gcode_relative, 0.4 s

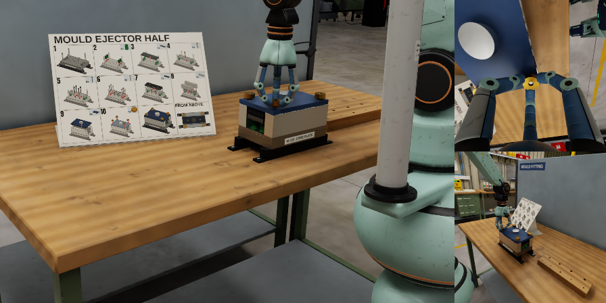R 355 86 1050, -1 0 -100, -71 71 1, 20, tips 0 -18 145, 17 9 146, -14 8 145. Base. Camera -540 973 1380, 72 -60 -35, -63 -78 4

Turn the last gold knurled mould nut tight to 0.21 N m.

G91 G1 X0.7 Y-2.1 Z-0.3 A-0.3 B-0.3 C-51.3 S4.4
M100 (thumb) 0.0 3.5 -3.0
M100 (index) -4.4 -2.6 -5.0
M100 (middle) 4.3 -2.5 -4.6
